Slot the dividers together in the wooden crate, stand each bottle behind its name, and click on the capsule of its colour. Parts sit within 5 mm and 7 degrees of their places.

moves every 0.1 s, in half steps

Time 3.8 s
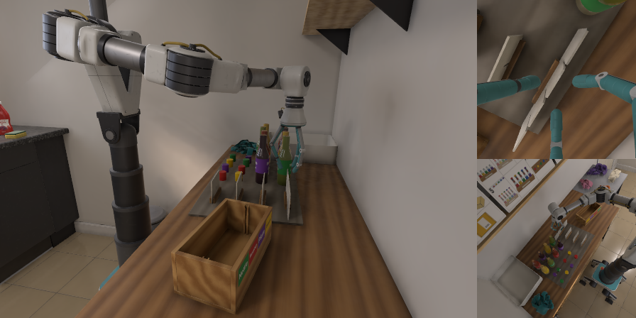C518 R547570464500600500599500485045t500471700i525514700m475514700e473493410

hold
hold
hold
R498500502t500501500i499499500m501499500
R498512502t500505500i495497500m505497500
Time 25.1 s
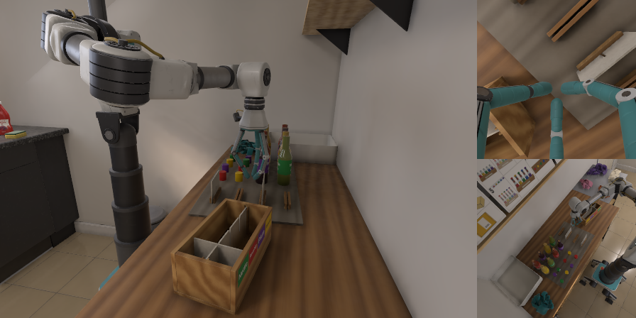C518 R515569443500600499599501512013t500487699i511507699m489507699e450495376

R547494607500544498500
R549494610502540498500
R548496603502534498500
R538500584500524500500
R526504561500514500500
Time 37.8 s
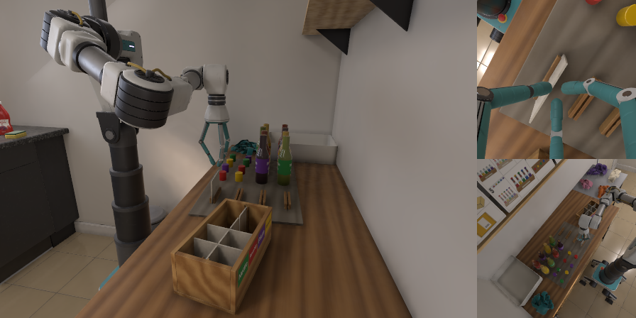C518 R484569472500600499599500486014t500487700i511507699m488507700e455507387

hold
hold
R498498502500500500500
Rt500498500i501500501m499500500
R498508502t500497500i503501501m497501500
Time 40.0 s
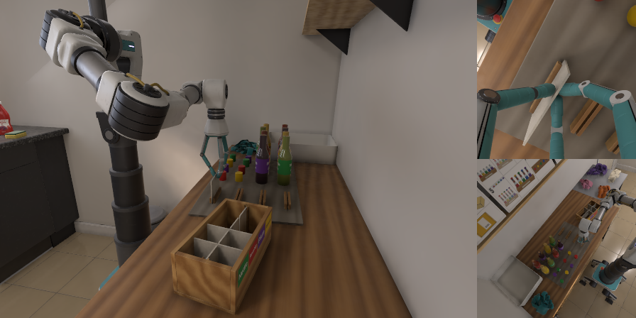C518 R484581472500600500599500485004t500492701i507505701m493505701e452513387

Rt500511496i490493495m512492495
Rt500517494i484489492m518488492
Rt500519492i481487490m519487490
hold
Rt500517493i482486491
Rm517486491
hold
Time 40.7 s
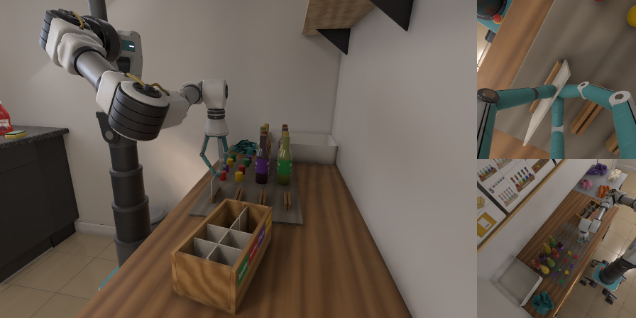C518 R484581472500600500599500485000t500494699i504504699m496504699e452513387

hold
R500482504
R500464502
R500454498
R501452490500498500500i483485490m517485491
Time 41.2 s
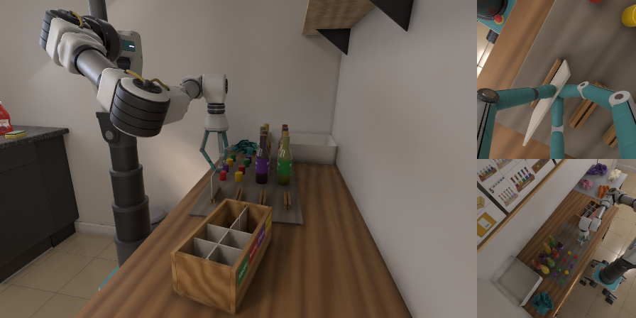C518 R484575472500600500599500485000t500494699i504504699m496504699e452511387

R507446471500490500500
R513438449500480500500
R517432429498470500500
R519428415498462500500
R517432411500456502500e460434436
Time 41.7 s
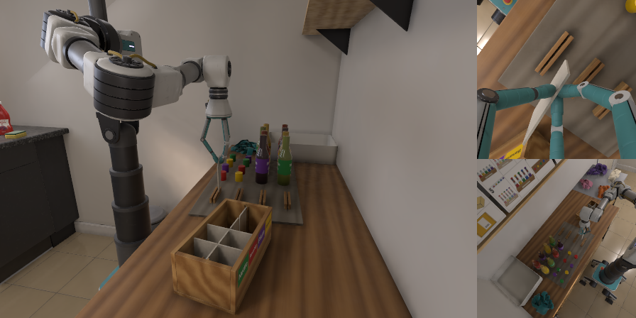C518 R488562459501600500600499504000t500493699i504503699m496503699e449502378

R515438413500454502500e454438437
R513450413500454500500i484485491m516485491
R511462411498454500500
R509472408498454500500
R510480406498454500500
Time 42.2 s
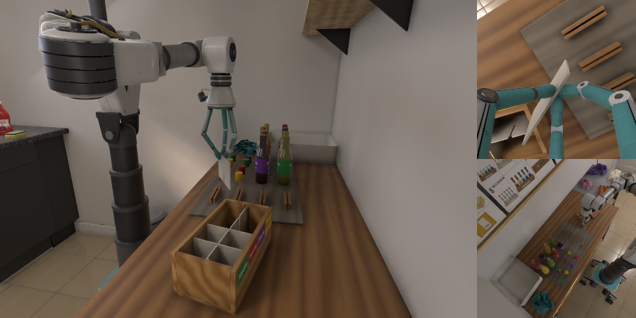C518 R491553438500600500592500538000t500493699i504503699m495503699e438491366

R514486407498454500500
R516488403498454500500
R520488400498454500500
R521488394500456500500t500518493i485485491m515485491
R523490390500458500500
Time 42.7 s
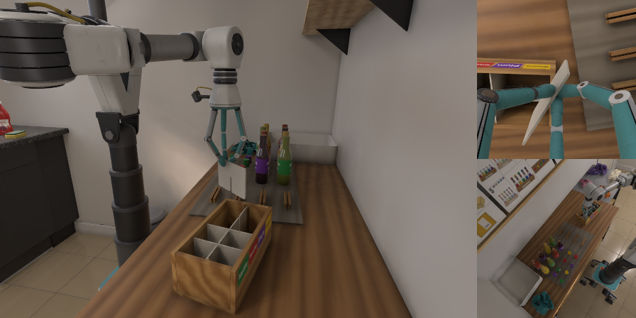C518 R494551419500600500576500565000t500493699i504503699m495503699e426487358

R523492392498462500500
R519498412498472500500
R515504437498484500500
R507504467
hold
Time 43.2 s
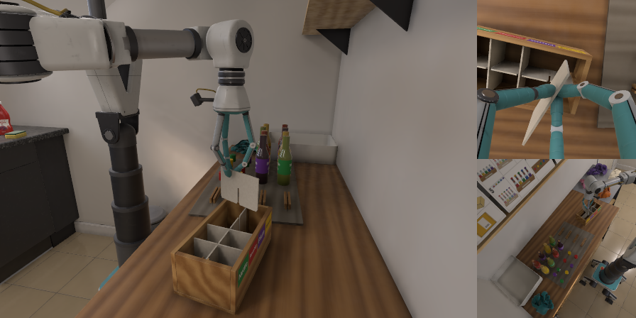C518 R498551400500600500563500578000t500493699i504503699m495503699e419485355

Ri486484492m514484492
R498498502
hold
hold
R499512506498498500500
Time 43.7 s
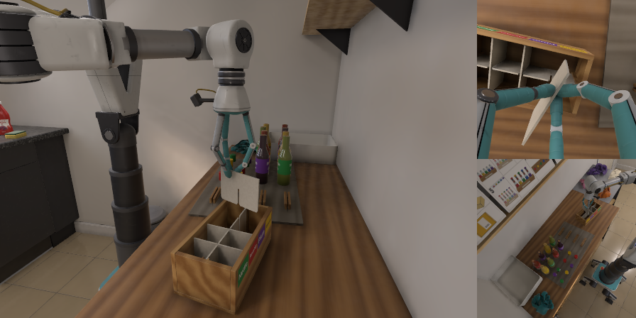C518 R498552400500600500563500578000t500492699i504503699m495503699e419485355

R501526508496498500500e504504502
R501536508
R501534506496500500500
R498532504498496500500
R496528502498492500500
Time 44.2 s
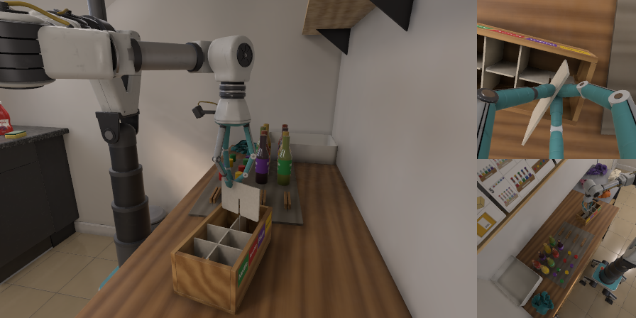C518 R499559401500600497561502579000t500492699i504503699m495503699e420487356

R494530499500484500500t500519492i487484492m513484492
R494530497500476500500
R494534497500468498500
R494536495500464498500
R494532497500468500500
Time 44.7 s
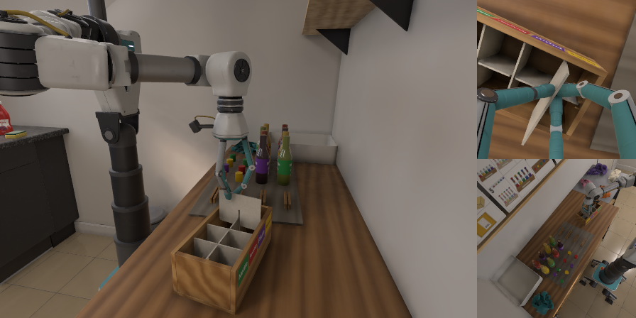C518 R498566400500600498546502589000t500492699i504502699m495502699e419489356

R494528497498476500500
R496536500498486500500
R498546502m512485493
R498552502
R498552504
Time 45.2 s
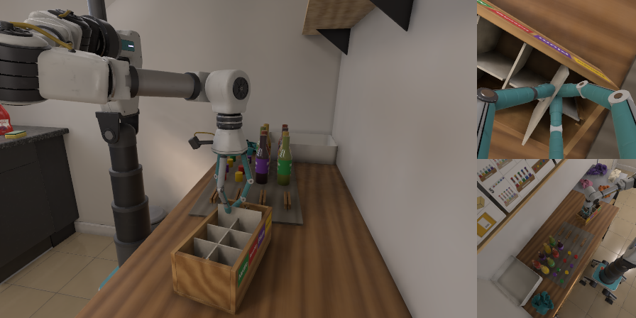C518 R498576399500600497536503593000t500492699i505502699m495502699e418492356

R500544504t500519493i481489491m520489491
R498532502
R498516502
hold
R498502502i481487490m518487490
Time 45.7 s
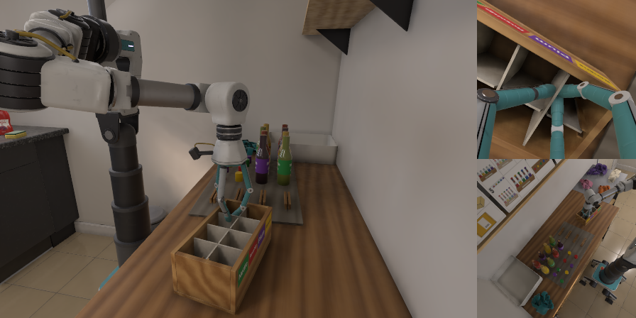C518 R498581399501600497536503593000t500493699i504504699m496504699e418495357

hold
hold
R500498502
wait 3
Rt500511497i489492495m511492495
Rt500502499i498499499m502499499
Rt500499500i501500500m499500500
Rt500499500i501500500m499500500
R498498502t500498500i501500500m498500500
Rt500498500i502501500m498501500
Rt500496500i503502500m496502500
Rt500498500
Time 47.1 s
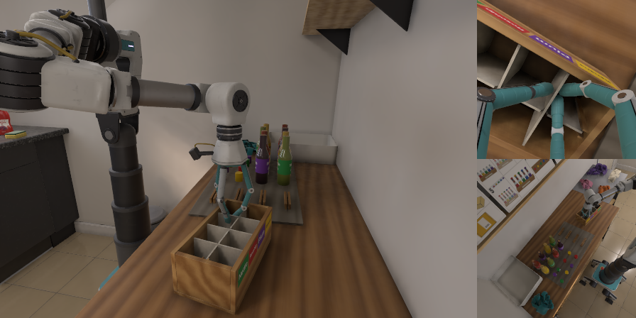C518 R498581399501600497536503593007t500488700i508506699m493505699e418495357

Rm496502500
hold
R500492504i501500500
R500476504m496501501
R498452502
R498418502i501500500m499500501
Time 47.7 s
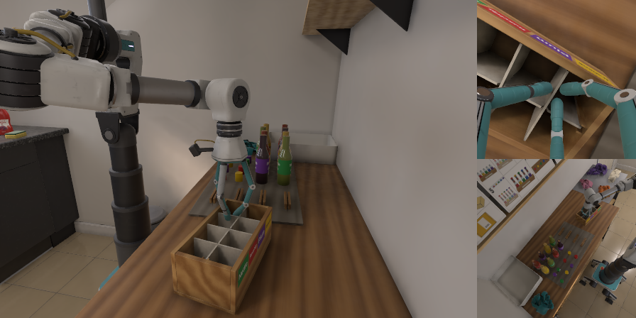C518 R498579399501600497536503593012t500487700i509506699m489507699e418494357

R498390502
R498370504i502500500
R498364504m500499500
R498364504
R498376502e505450494
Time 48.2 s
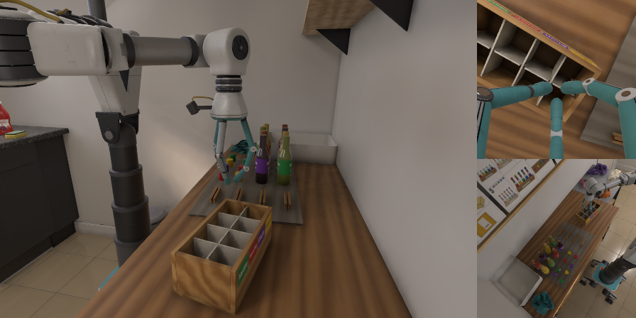C518 R498552399501600497536502593013t500487700i511506699m489506700e418485355

R498400502e504460496
R498430504
R498462504
hold
hold
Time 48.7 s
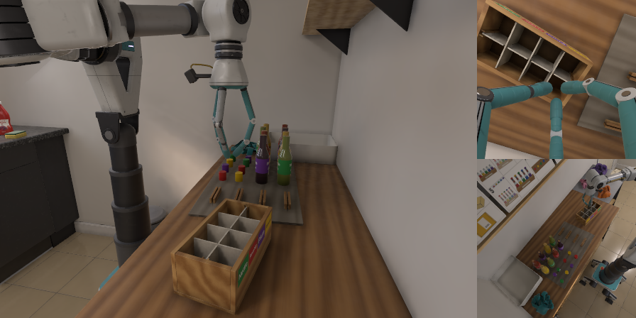C518 R498538399501600497536502593013t500487700i511506699m489506700e419480355

hold
hold
B499506507
B495518521
R501496510500498500500 B491532537
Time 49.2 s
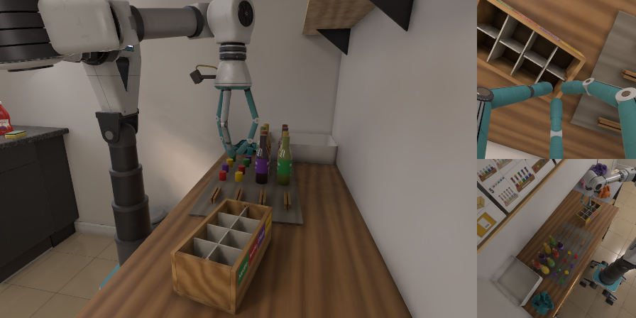C518 R501539406501600498532502595013t500487700i511506699m488506700e424479359

B488543551
R502492523 B485551561
B484555566
B484553565
B485547559
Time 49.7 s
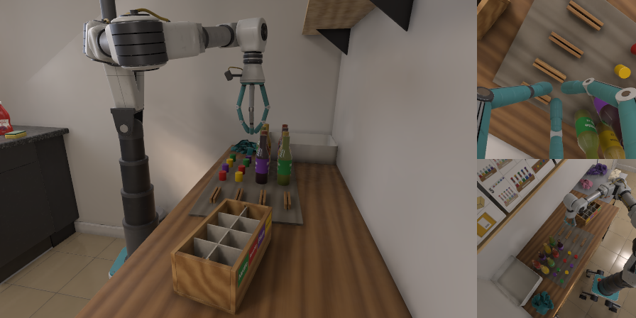C518 R515538468501600497508503600013t500487700i511506699m488506700e451479399

B488538548
B492526534
B496512517
hold
hold
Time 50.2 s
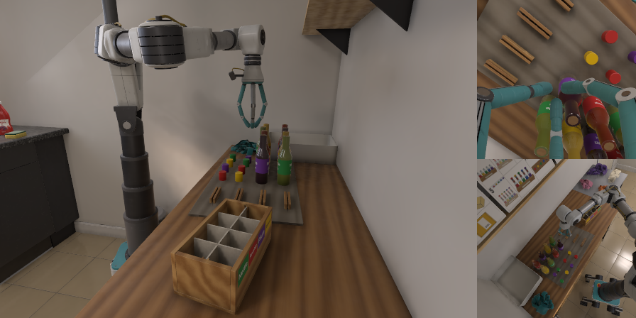C518 R516538487502600497500503600013t500487700i511506699m488506700e457479416

hold
hold
hold
hold
hold
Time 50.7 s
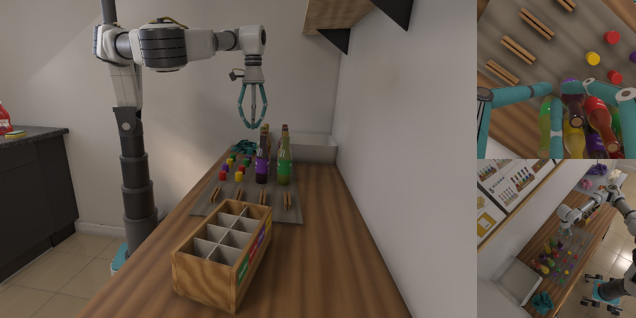C518 R516538486502600498500502600013t500487700i511506699m488506700e458480417

hold
hold
hold
R501500507500504500500t500496500i503502500m497502500 B500500500
R505502516500510500500t500491500i508505500m492505500
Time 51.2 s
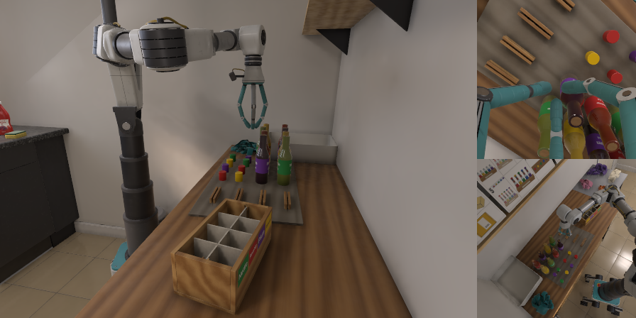C518 R516538487502600498501502600018t500485700i513508699m487507700e458480417

R512506526500520500500t500486500i512507500m488507500
R516506530500528500500t500485500i513508500m487508500
R518506531502536501500i509505500
R518504531502540501500
R518504531502542501500
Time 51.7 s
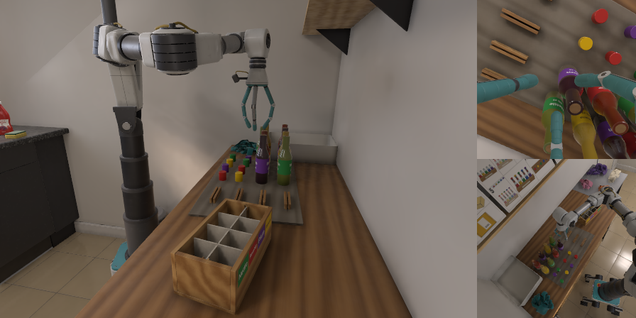C518 R520540493500600498525501597052t500468700i528516699m472516700e463481422

R518502531502542501500
R519502530503542499500
R521500530501542498500
R521498530501540498500
R518498531500536500500
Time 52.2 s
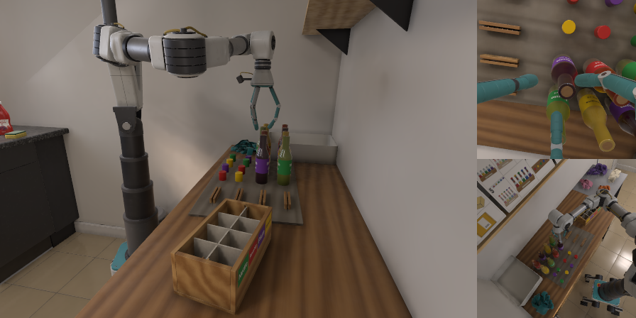C518 R525541499500600499553501585052t500468700i528516699m472516700e468483428

R514500525502528501500
R509504518502520501500
R503504508501512498500
hold
R496498503
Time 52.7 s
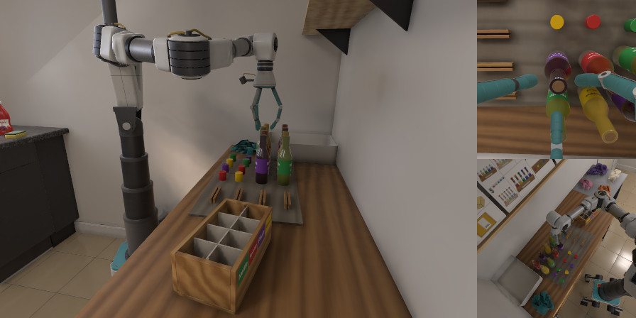C518 R527542502500600500563500578052t500468700i528516699m472516700e470484431

R496498503500500500500
hold
hold
R499510502t500506500i496497500m505497500
R501526503
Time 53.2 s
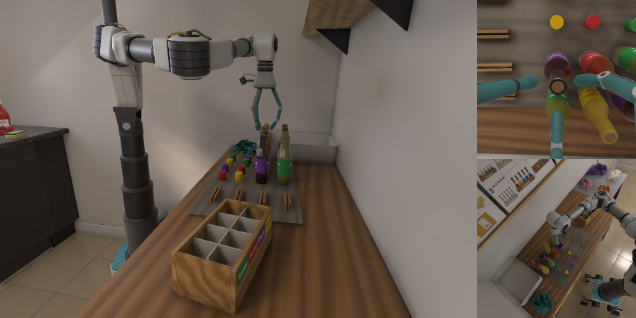C518 R527543502500600500563500578046t500471700i526515699m475515700e470484431

R503546504t500506500i496498500m505497500
R502556505t500506500i496498500m505497500e497518501
R502552505t500506500i496498500m505497500
R498540504t500506500i496498500m505497500
R497522501t500506500i496498500m505497500
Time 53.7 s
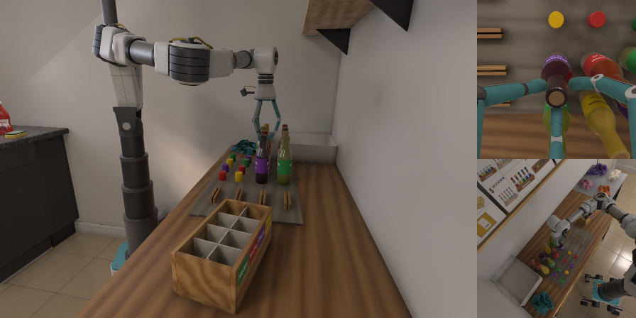C518 R527553502500600500563500578029t500481700i520511699m483510700e470487431

R497508501t500506500i496498500m505497500
Rt500501500i496498500m501499500
Ri496498500
Rt500508498i493496498m509495497
Rt500519494i482490493m522488492
Rt500523492i477487490m527485489
Rt500521492i477486490
Rt500519493i477485490
hold
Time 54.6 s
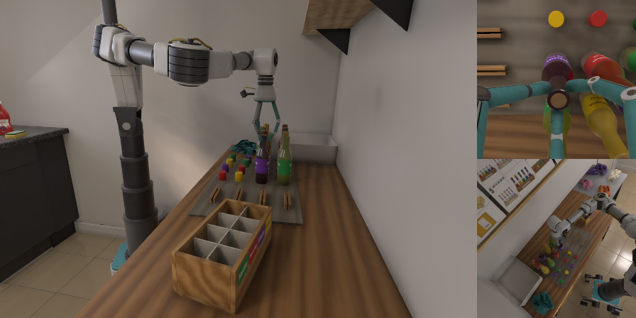C518 R527554502500600500563500578021t500485699i516510699m485509700e470488431

Rt500519493
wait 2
R498482504
R497468501
R496460489t500520492i475484488m526483487
R492462471t500523491i471483486m529481485
R486460439500502500500t500526489i468481484m533479483
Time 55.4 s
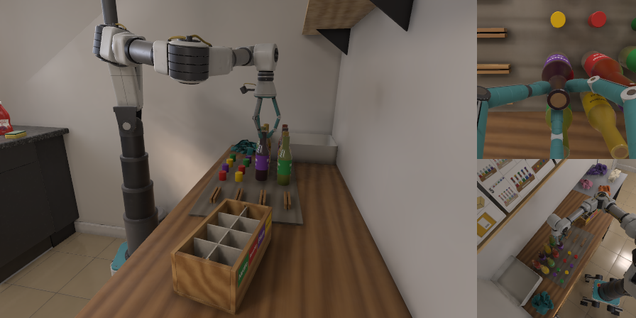C518 R527550500500600500563500578021t500485699i516510699m486509699e469486429

R480460411500504500500t500527489i467480484m534479483
R474458391500506500500i467480483
R472458381500506500500
R472460377500506500500
R473460375500506500500
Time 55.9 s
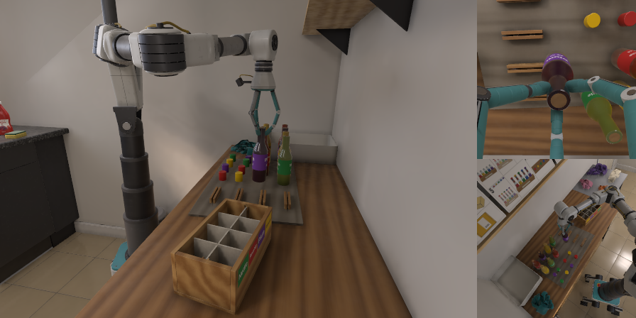C518 R523543480500600501565500576020t500486699i516510699m486509699e456481415

R472460377497508501500
R472458377497508501500
R472458377497508501500
R473458375500508500500
R473458375500508500500
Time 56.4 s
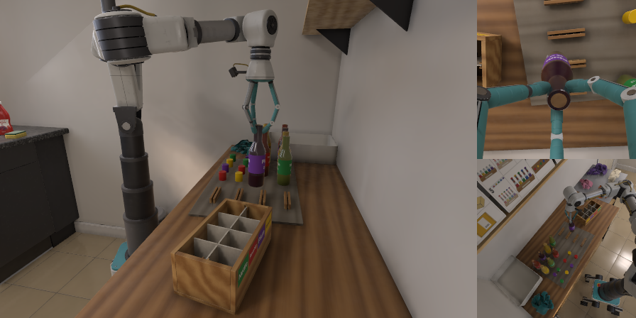C518 R518535452500600500569500572020t500486699i516510699m486509699e439476404

R473460375500508500500
R476458374498508499500
R478458375497508501500
R478460375497508501500
R476464374498508499500
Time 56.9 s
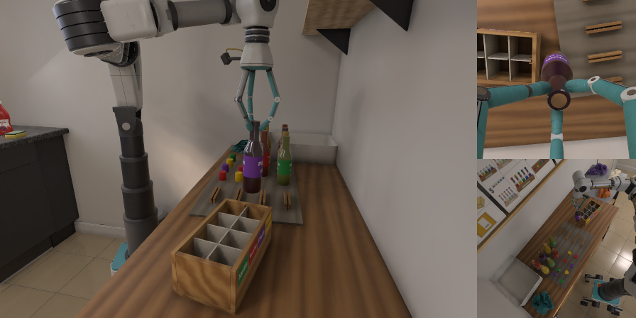C518 R513527422500600500574500567020t500486699i516510699m486509699e426472398

R474468373498508499500
R472470372498506499500
R472474378500506500500
R473482388
R478490411498504499500
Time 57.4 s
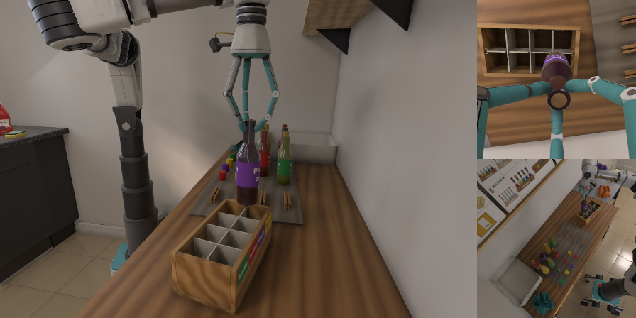C518 R508522394500600501577500564020t500486699i516510699m486509699e417469396

R482496437
R490498466
hold
Rt500526490i467479483
hold
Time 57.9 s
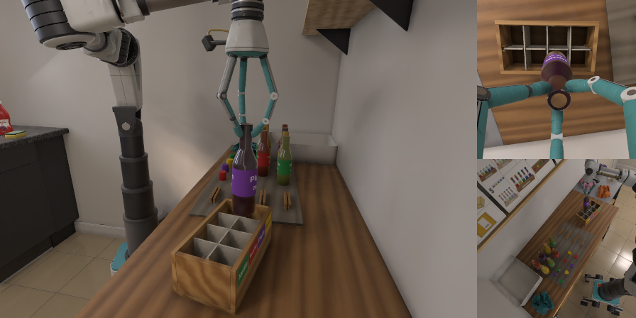C518 R506523385500600500578500563020t500486699i516510699m486509699e415469395

hold
hold
hold
R496492504
hold
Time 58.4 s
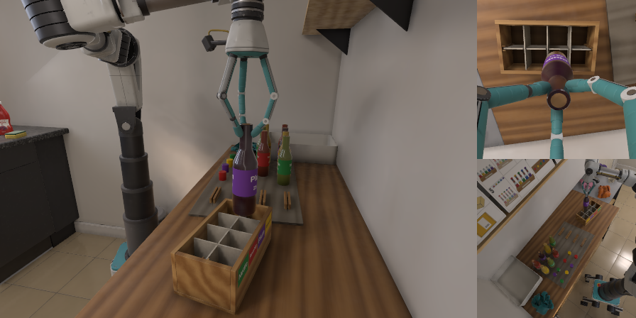C518 R506523385500600500578500563020t500486699i516510699m486509699e415469395

hold
R496492504
hold
hold
R500504504
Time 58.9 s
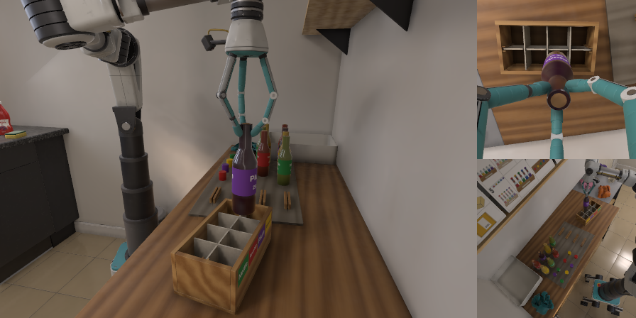C518 R506523386500600500578500563020t500486699i516510699m486509699e415469395

R502514505503500499500
R504524506
R504526504
R503524504501500498500
R500522504
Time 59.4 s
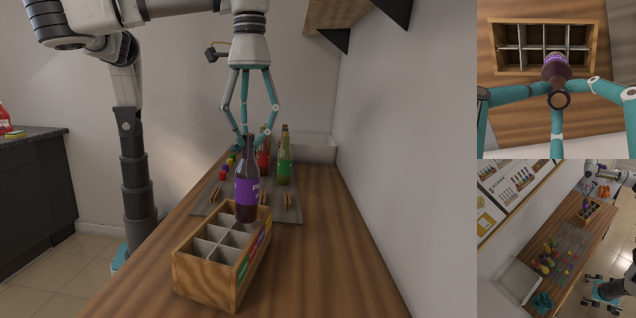C518 R508529386501600501578499563020t500486699i516510699m486509699e416469395

R498518504
R496518504t500525490i466479482m535480482
R496524503
R496532503
R496542503
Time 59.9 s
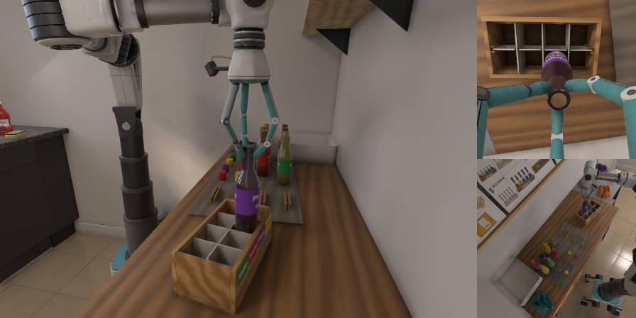C518 R508536386501600501578499563020t500486699i516509699m486509699e415469395

R496550503
R498556504
R496560503
R496558503
R496552503
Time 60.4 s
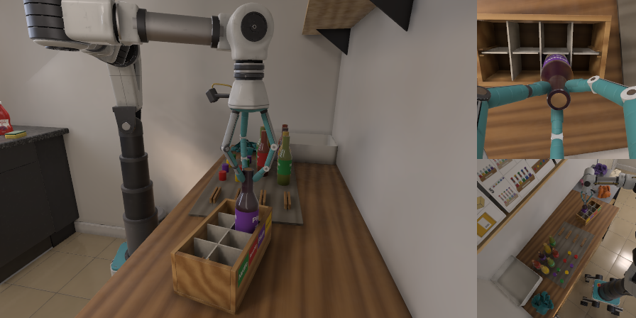C518 R508549386501600501578499563021t500486699i516509699m486509699e414470395

R496540503
R496526503
hold
R496502504m534479482
hold
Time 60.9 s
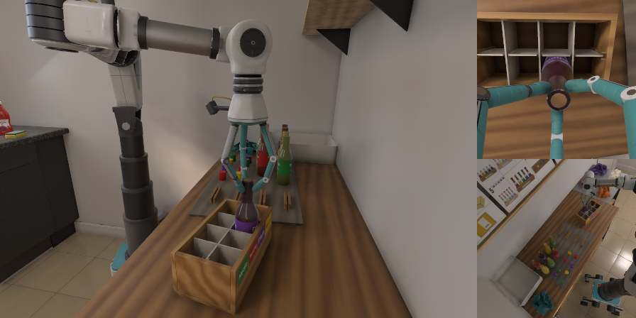C518 R508554386501600501578498563020t500485699i516509699m486509699e415471395

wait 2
Rt500513496i482489493m518489493
Rt500501500i500500501m500500501
Rt500499500i501500500m499500500
Rt500499500i501501500m499501500
Rt500498499i501501499m499501499
R499494502t500498500i502501500m499501500
R498478504t500490500i507504500m493504500
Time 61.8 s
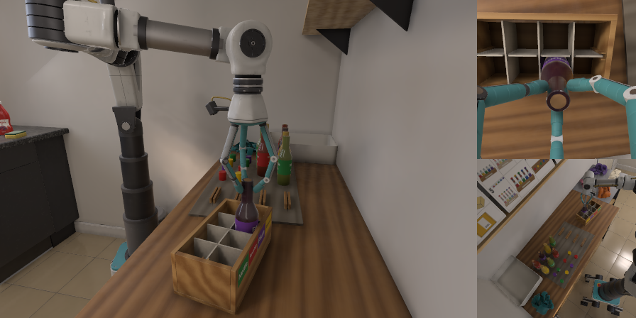C518 R507555386501600501578499563027t500482699i518511699m482511700e415471395

R498460504t500486500i511506500m489506499
R496444503t500489500i508504500m491505500
R497438505
R504448520m499500500
R511464541
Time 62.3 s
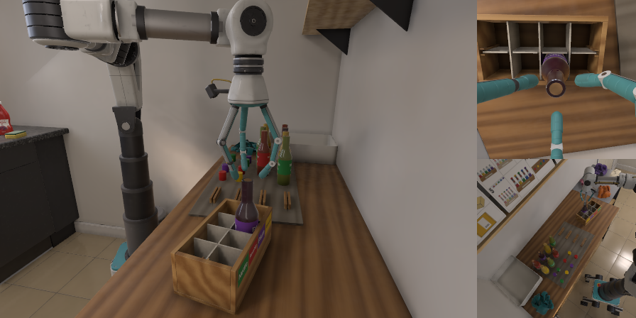C518 R508545387501600501578498563052t500468699i528516699m472517700e414470395

R522476572
R532480597
R540480616
R542480626
R543482629
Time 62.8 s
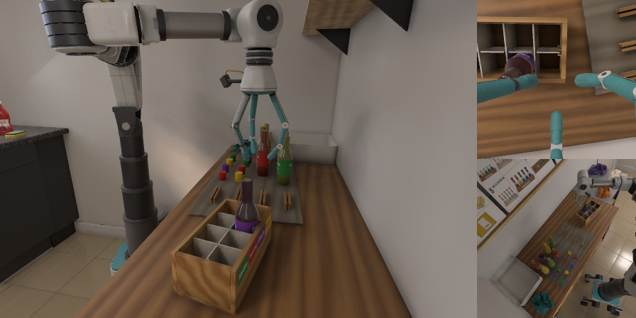C518 R514541404501600501578499563051t500468699i528516699m472516699e422473397

R541482628
R542482626
R541482628e575522533
R543482629499500502500e579520539
R543482629e582520546
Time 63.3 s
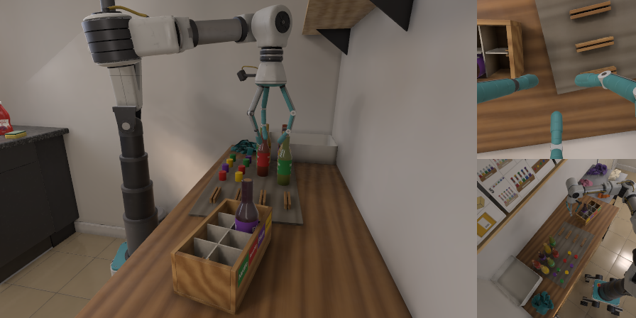C518 R525537434501600501578499563051t500468699i528516699m472516699e438478404

R544482627e584520551
R544484627e584516556
R544486627
R544486627
R545488628
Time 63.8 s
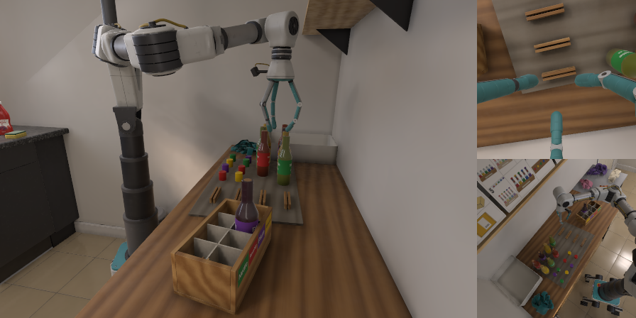C518 R534535459500600500578500563051t500468699i528516699m472516699e457482417

R545492628
R545496628
R543504624
R541514619
R536524607
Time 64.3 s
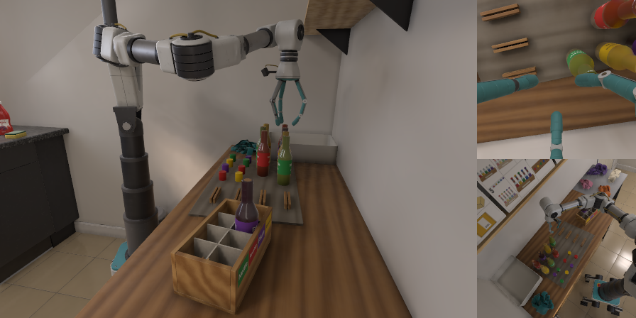C518 R545535486500600500578500563051t500468699i528516699m472516699e474484435

R525534580e536512558
R513536549
R504524522
hold
hold
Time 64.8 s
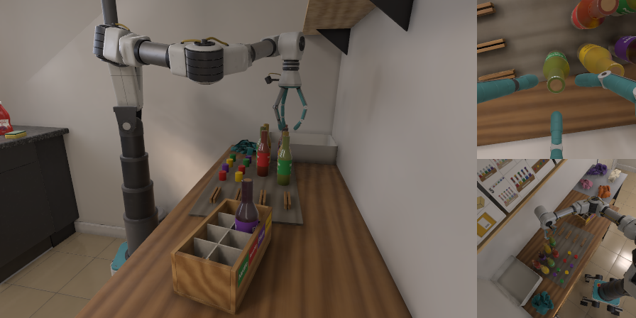C518 R549541499500600500578500563051t500468699i528516699m472516699e478487443

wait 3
R497498501
hold
hold
R498512499t500504500i496498500m504498500
R498528499
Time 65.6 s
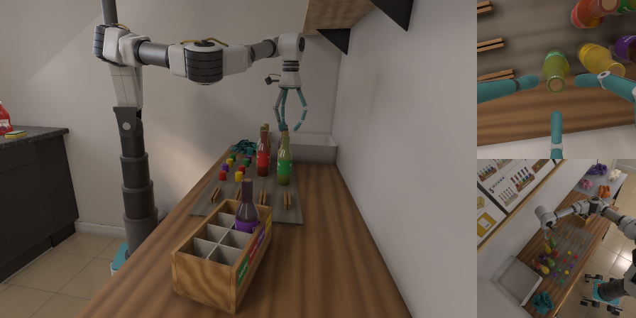C518 R550542499500600500578499563050t500469699i527516699m473516699e478487443

R498548499t500504500i496498500m504498500
R497556501t500504500i496497500m504498500
R497552501t500504500i496497500m504498500
R497540501t500504500i496498500m504498500
R497522501t500504500i496498500m504497500
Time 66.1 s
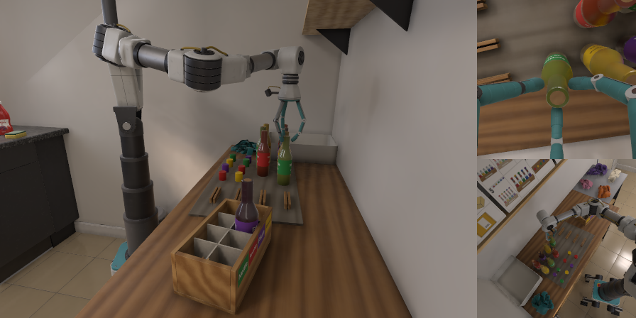C518 R550553498500600500578500563034t500476699i520511699m480512699e477492443

Rt500504500i496498500m504497500
Rt500504500i496498500m504498500
R496498503t500504500i496498500m504498500
Rt500504500i501500500m504498500
Rt500499500i499499500m501500500
Rt500509497i486492495m513493495
Rt500517494i475486490m522487490
Rt500519493i475486489m524486489
